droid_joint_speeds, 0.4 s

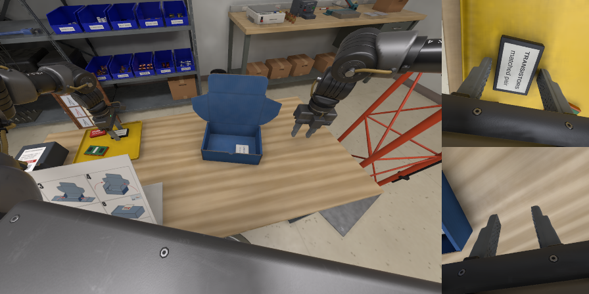R joints 113 27 -117 99 -71 16 -23, 548 -225 136, 3 0 -100, 7 -100 0, 44. L joints 101 57 -127 68 -66 16 -145, 516 595 17, 0 0 -100, -92 -39 1, 64. Torso joints 673. Base. Head 10 54. Camera 123 13 560, 59 10 -80, 17 -98 0

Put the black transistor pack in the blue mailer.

[0.00, 0.00, 0.00, 0.00, 0.00, 0.00, 0.00, 0.60, 0.04, 0.01, 0.00, 0.01, -0.03, 0.00, -0.01, 0.64, 0.000, 0.000, 0.000, 0.000, 0.00, 0.00]
